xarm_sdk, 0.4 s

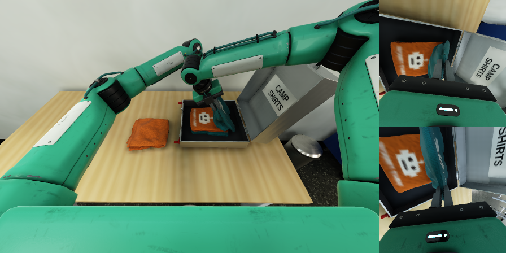R 560 -119 199, 8 -53 -85, -1 -85 53, 7. L 713 -115 196, -5 -52 -85, 1 -86 52, 7. Base. Head 0 50. Camera 134 0 578, 64 0 -77, 0 -100 0
right.set_servo_cartesian([559.6, -118.9, 198.6, 148.1, -4.2, 1.9])
right.set_gripper_position(55)
left.set_servo_cartesian([713.0, -114.9, 195.7, 148.8, 2.8, -1.1])
left.set_gripper_position(55)
base.move(0.0, 0.0, 0.0)
head.move(0.1, 50.1)

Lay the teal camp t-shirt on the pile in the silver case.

right.set_servo_cartesian([559.5, -84.4, 170.6, 147.2, -4.1, 2.2])
right.set_gripper_position(29)
left.set_servo_cartesian([712.4, -79.7, 167.8, 147.3, 2.8, -1.7])
left.set_gripper_position(29)
base.move(0.0, -0.2, 0.0)
